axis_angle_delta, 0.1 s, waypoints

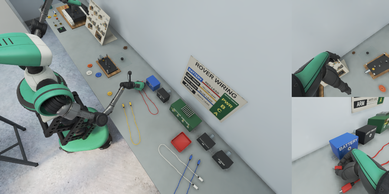R 673 -180 814, 56 44 -70, 62 -78 0, 2, tips 16 34 125, 16 58 125, 7 44 73, -10 40 65, -21 39 59. L 476 359 1234, 0 0 -100, -100 0 0, 96, tips 15 12 123, 21 -106 124, 4 -106 125, -13 -107 122, -28 -104 102. Base. Camera 195 -823 1911, 32 39 -86, 80 -60 3

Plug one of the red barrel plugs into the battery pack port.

right position: 0.0 0.0 0.0; rotation: -0.43 -0.30 0.85 0.9; gripper: 0.0; thumb: -0.1 0.9 -0.2; index: 0.1 -0.8 -0.2; middle: 0.0 0.0 -0.3; ring: 0.0 0.0 -0.2; little: 0.1 0.0 -0.1
left position: 0.0 0.0 0.0; rotation: 0.99 -0.06 -0.14 0.1
base: 0.0 0.0 0.0
